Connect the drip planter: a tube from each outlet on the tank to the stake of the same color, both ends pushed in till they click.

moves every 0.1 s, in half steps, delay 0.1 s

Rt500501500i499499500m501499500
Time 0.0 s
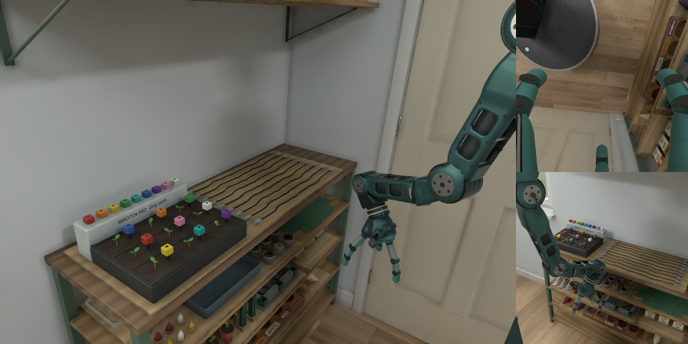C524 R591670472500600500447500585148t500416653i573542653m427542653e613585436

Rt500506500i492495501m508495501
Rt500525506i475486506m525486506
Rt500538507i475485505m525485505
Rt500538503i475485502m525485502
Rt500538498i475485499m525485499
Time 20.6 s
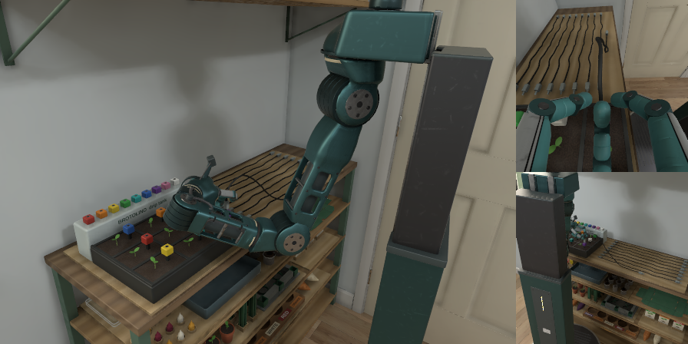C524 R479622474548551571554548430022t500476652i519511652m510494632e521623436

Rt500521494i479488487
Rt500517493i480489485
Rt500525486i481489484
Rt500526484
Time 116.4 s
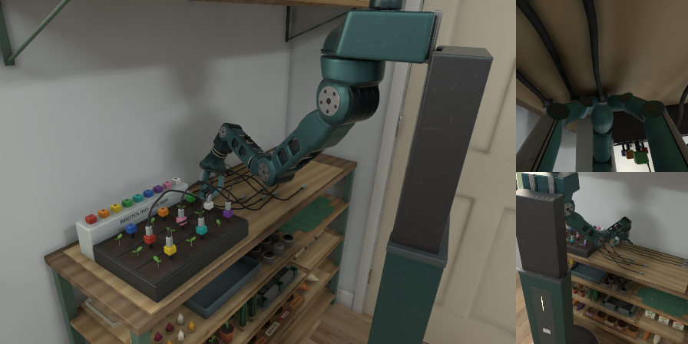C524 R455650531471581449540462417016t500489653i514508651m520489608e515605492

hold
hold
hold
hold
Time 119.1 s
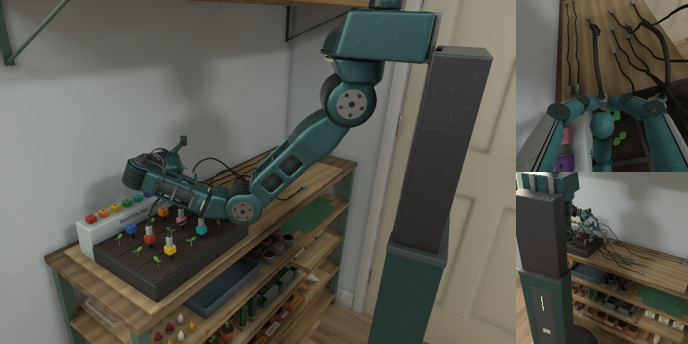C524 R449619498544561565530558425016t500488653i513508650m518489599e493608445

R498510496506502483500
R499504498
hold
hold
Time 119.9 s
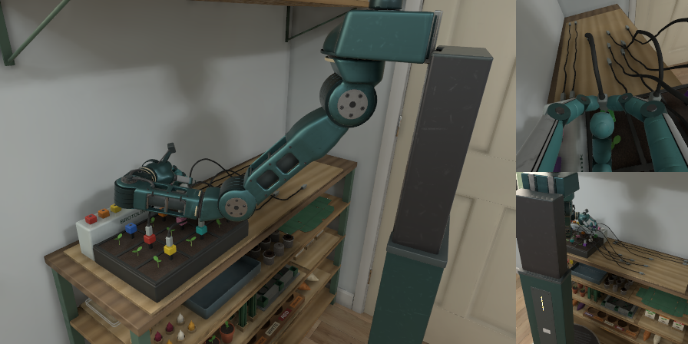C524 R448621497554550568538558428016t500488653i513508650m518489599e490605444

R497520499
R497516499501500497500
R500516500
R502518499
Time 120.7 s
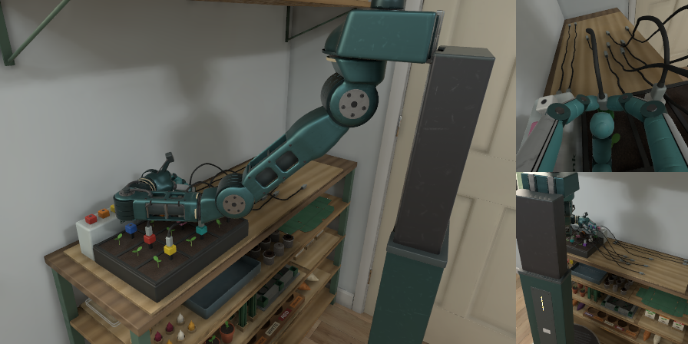C524 R448627497556546569540558429016t500488653i513508650m518489599e488603444

R501508502
R501502502
R501500502
hold
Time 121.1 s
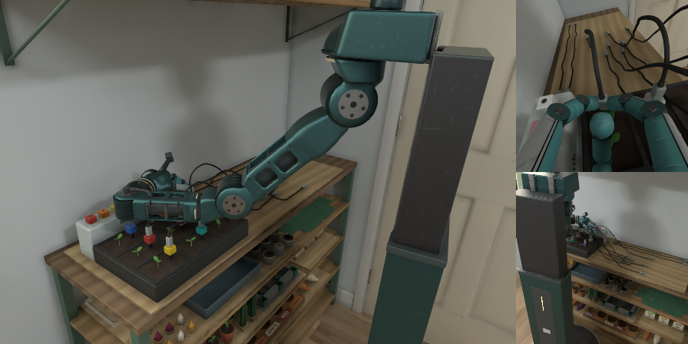C524 R448627496556546569541557429016t500488653i513508650m518489599e488603444

hold
Rt500513493i481489487m500500504
Rt500486498i511506499m497502514
Rt500483501m496502515
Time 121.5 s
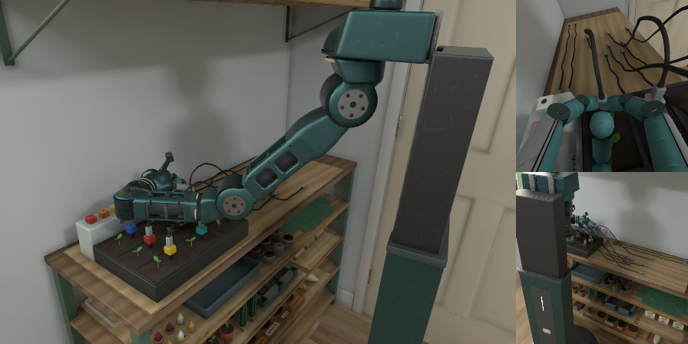C524 R448627497556546569541557429016t500488654i513508650m518489600e488603444

Rt500483500i514508501m496502514
Rt500492498i506503503m497502511
Rt500505496i498499503m498501510
Rt500511495i494497502m498501509
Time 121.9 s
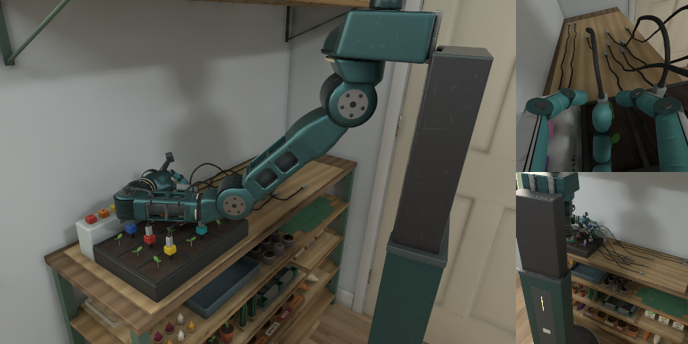C524 R448627497556546569541557428033t500471651i525514651m514492619e488604444

Rt500510497m498501509
Rt500506498m497502508
Ri498499500
hold
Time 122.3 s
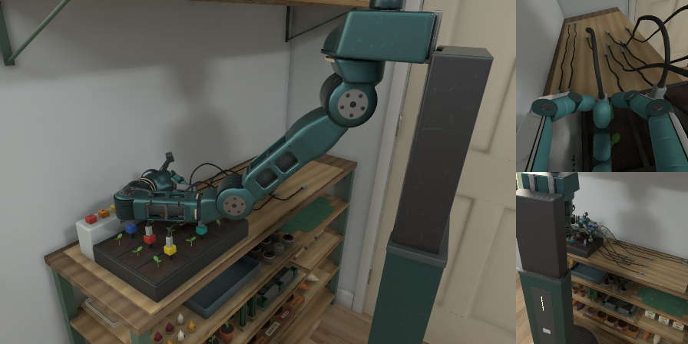C524 R448627497556546569541557428019t500482648i520511652m511493630e488604444

hold
hold
R503490501494500496500t500499501
R504480500487500495500
R503476503485500495500t500498502
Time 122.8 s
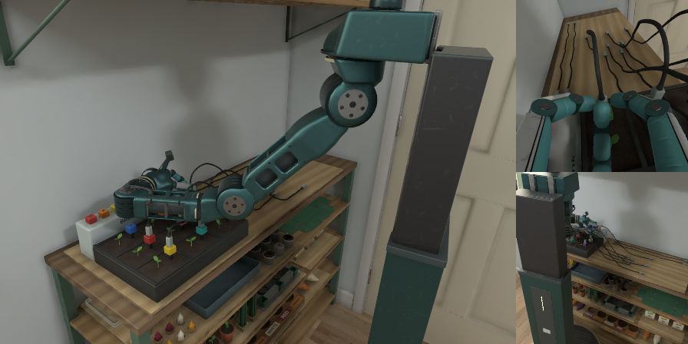C524 R449626497557547567542554427018t500482648i519511652m510494631e489604444

R503480503488500496500
R503488503492500497500
Rt500499501
Rt500498501
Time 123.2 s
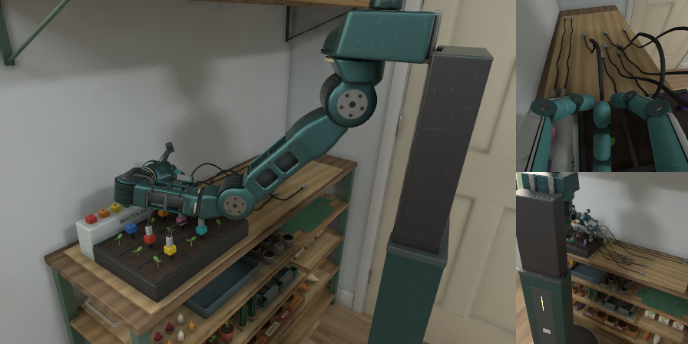C524 R449623497558551563543547423019t500481650i519511652m510494631e489604445

Rt500497502
Rt500508502i491495500
Rt500521496i479488487
Rt500522494i479488487
Rt500517493i480489485
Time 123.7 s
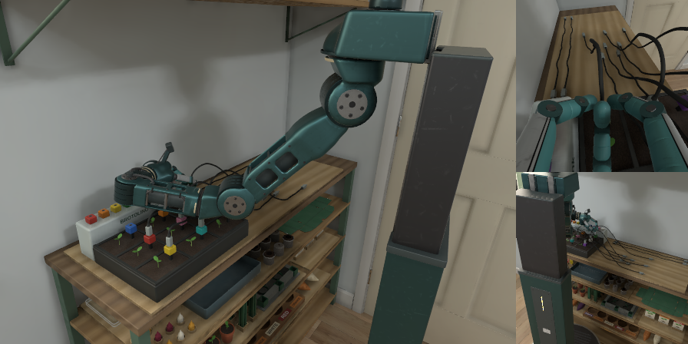C524 R449623497558551564543547423007t500488651i510506650m510494631e489604445

Rt500524487i480489485
hold
hold
hold
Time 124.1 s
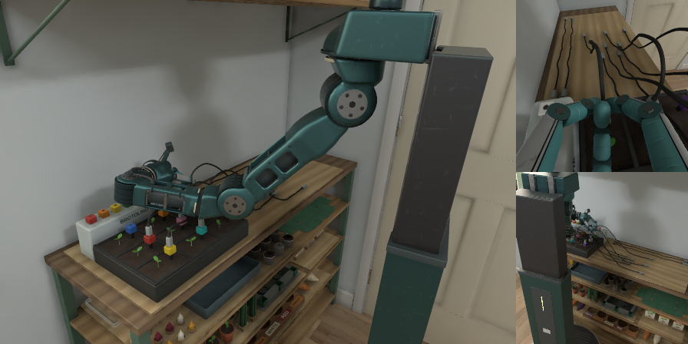C524 R449622497558551564543547423004t500492652i509505649m510494631e489604445

R502502499
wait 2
R502508499
R502514499
R502518499
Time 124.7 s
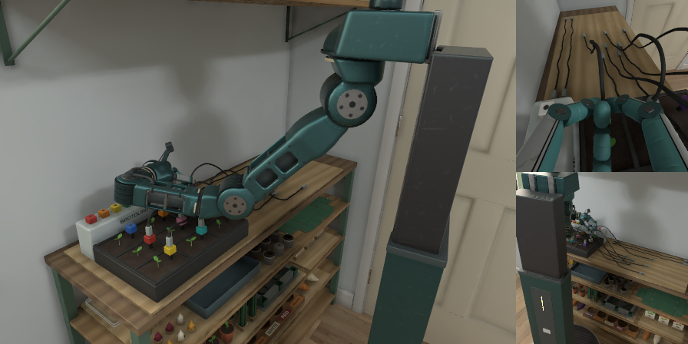C524 R449622497558550564543548423004t500492653i509505649m510494631e489604445

R502524499
R501528502
R501532502
R503532501
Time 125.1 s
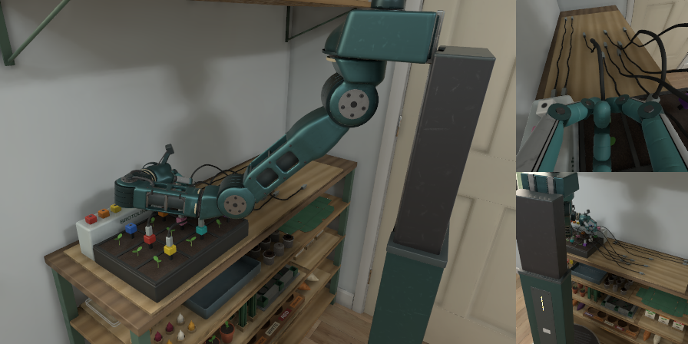C524 R449624497558550564543548424005t500492653i510505649m510494631e489604445

R504534498
R503536501
R503534501
hold
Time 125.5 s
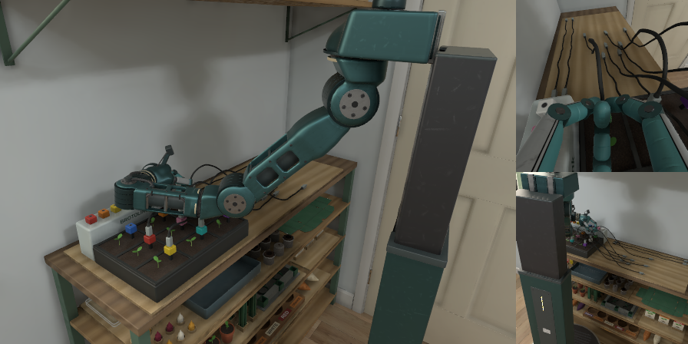C524 R449624497558549565543549424005t500491653i510506649m510494631e488603445

hold
R503526503
R502520504
R502512506
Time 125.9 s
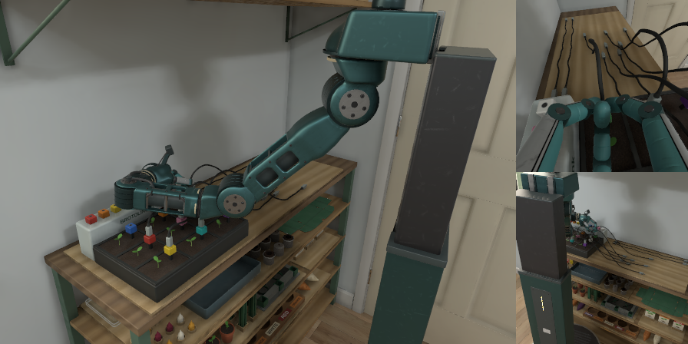C524 R449624497558549565543549424005t500491653i510506649m510494631e488603445

R502506504
R502498504
R503492503
hold
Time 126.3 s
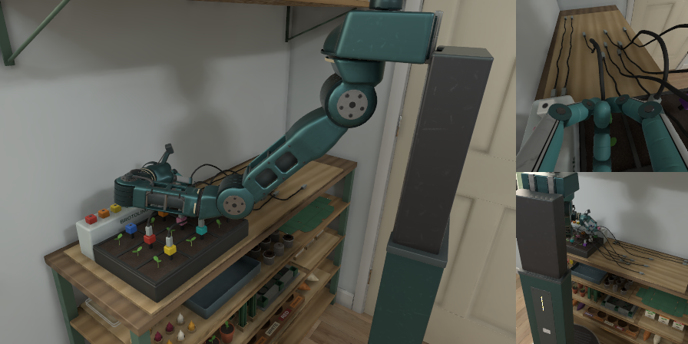C524 R449624497558551564543547423004t500493652i509505649m510494631e489604445

hold
hold
Rt500499499i499500497
Rt500480502i510506499
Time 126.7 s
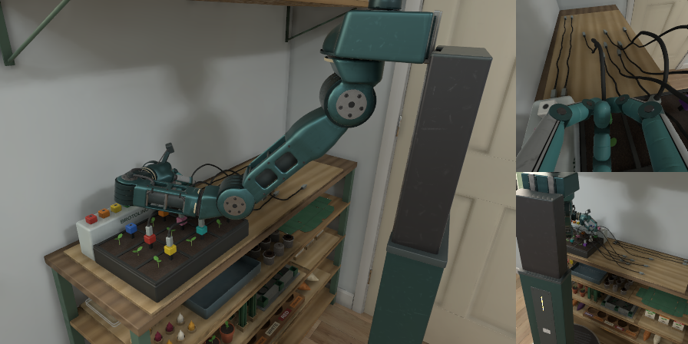C524 R449623498558551564543547423004t500493652i509505648m510494631e489604445

R500496500t500483499i510506498
Rt500483500i510506498
Rt500500501i506504503
Rt500508500i501501505
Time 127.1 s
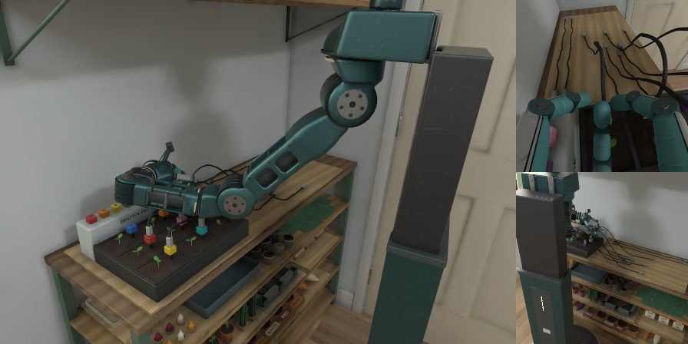C524 R449623498558551564543547423023t500475652i519511646m510494631e489604445

Rt500511499i497499504
Ri497498503
Rt500504499
hold
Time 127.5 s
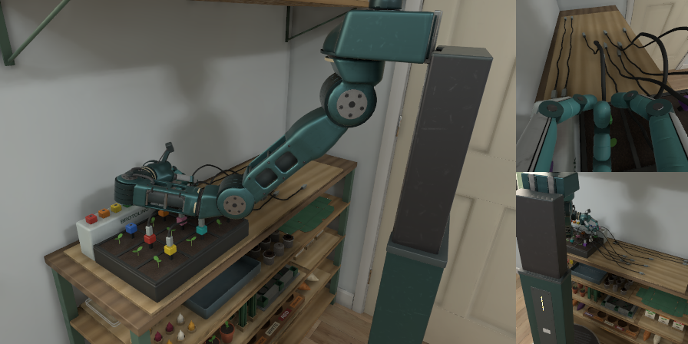C524 R449623498558551564543547423017t500484652i519511652m510494631e489604445

Rt500499500
hold
R497496499499500503500
R484482492496496512500
R466464486495492524500
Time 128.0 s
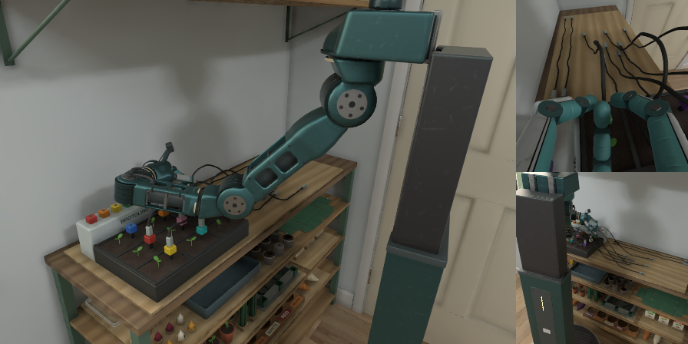C524 R449623498558551563543547423017t500484652i519511652m510494631e489604445

R451452507483492533500
R447448535474492541500
R464456545470488549500
R486468545473484554500
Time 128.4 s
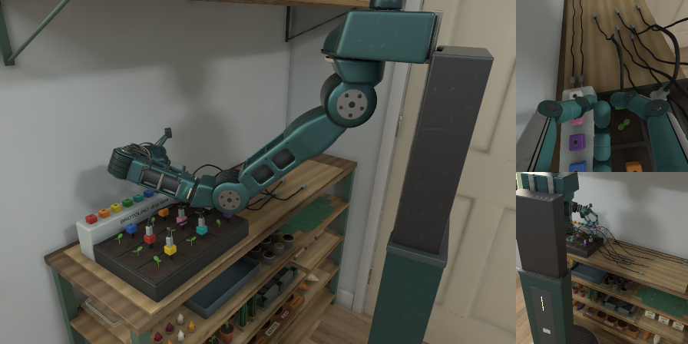C524 R441615498544566561537548420017t500484652i519511652m510494631e485600447

R496474554473478556500
R496474569473474554500
R499486587471470546500
R504504600471468540500
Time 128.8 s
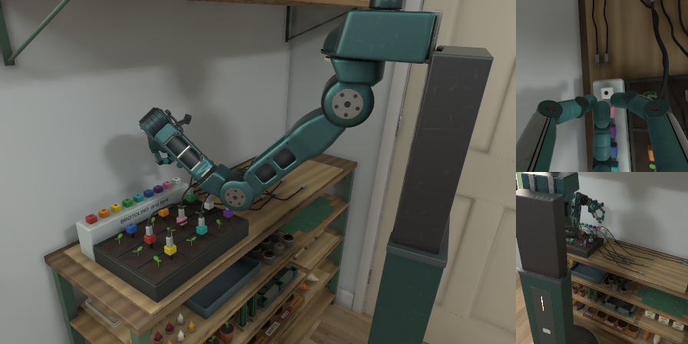C524 R435608510500590545531542415017t500484652i519511652m510494631e491605457

R511530597467470531500
R520554587466474523500
R524574570461480516500
R527588556455484512500
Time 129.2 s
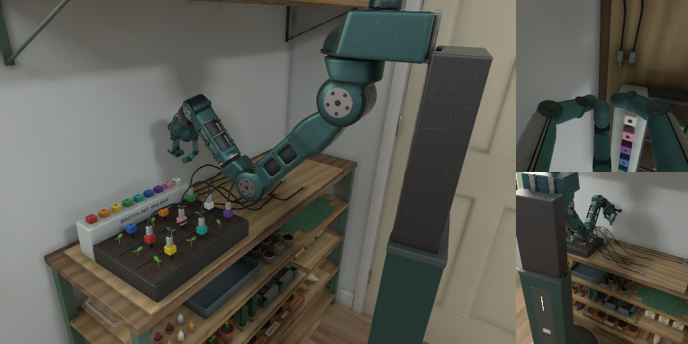C524 R436612528474594523539532414017t500484652i519511652m510494631e502607475

R524598542450488510500
R520600533445492507500
R515586522443496504500
R513572510444500499500
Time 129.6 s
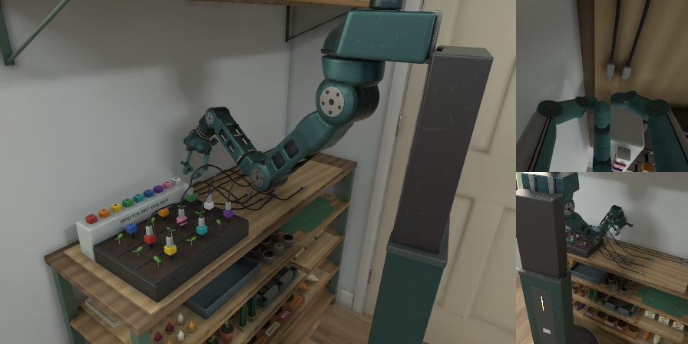C524 R441633539465592482548501412017t500484652i519511652m510494631e510605487

R519550494457502496500
R531530481474502495500
R527514480488500498500
hold
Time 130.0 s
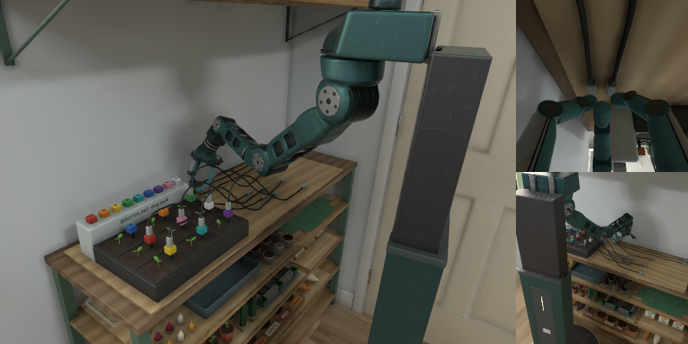C524 R446645538467582454547473416017t500484652i519511652m510494631e511600496

hold
hold
hold
hold
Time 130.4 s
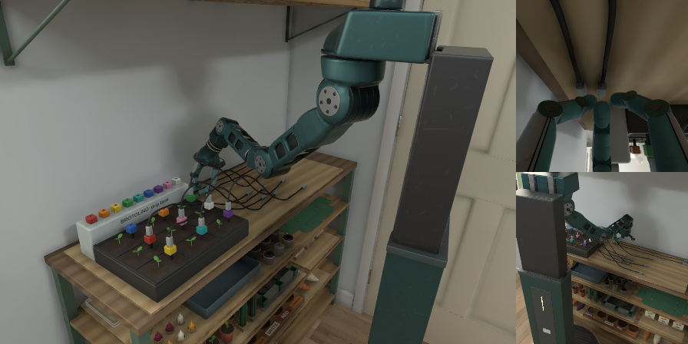C524 R448645537467582453547471417017t500484652i519511652m510494631e512601495

R497502499495506493500
R495506498491510489500
R496512500491508489500
R496516500494506491500
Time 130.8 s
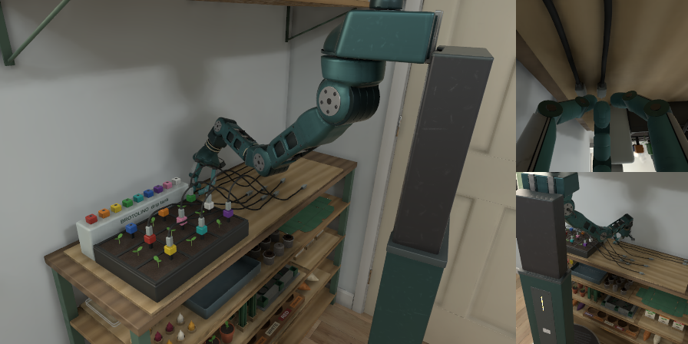C524 R447646536468581451543466416017t500484652i519511652m510494631e511599496

R498520501
R500518500
R502514499t500498501
Rt500497502
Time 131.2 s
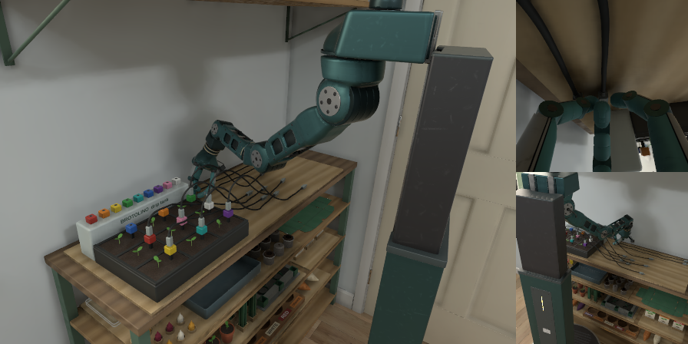C524 R447649536470581450539463416015t500486651i519511652m510494631e510597497

R497504499499500498500
R499502498t500496503
Rt500494503
R499504498t500494503
